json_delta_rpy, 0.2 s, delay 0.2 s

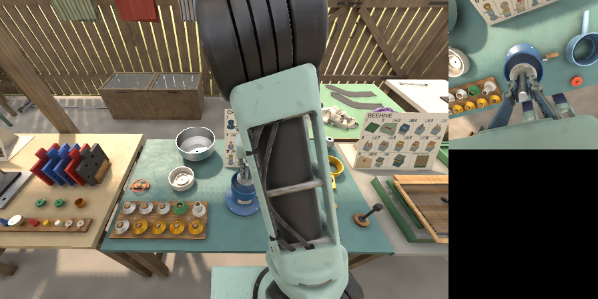R 421 49 183, 0 0 -100, -3 -100 0, 17. Base. Camera 0 135 766, 69 0 -73, 0 -100 0

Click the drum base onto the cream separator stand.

{"arm": {"position": {"x": 0.2, "y": 0.0, "z": -10.6}, "grip": 0.00}}
